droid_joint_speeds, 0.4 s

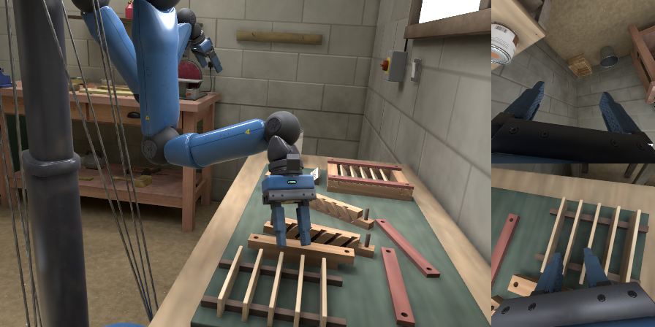R joints 67 -5 117 -24 -90 -135, 152 -614 1035, -24 -48 -84, -90 44 0, 37. L joints 11 27 125 0 -113 -11, 591 313 1287, 62 12 -78, -4 99 12, 94. Torso joints 838. Base. Camera -356 -1059 1388, 62 73 -30, 77 -63 6

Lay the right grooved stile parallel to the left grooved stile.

[-0.17, 0.23, -0.18, -0.12, -0.49, 0.69, 0.50, 0.00, 0.00, 0.00, 0.00, 0.00, 0.00, 0.00, 0.000, 0.000, 0.000, 0.000]
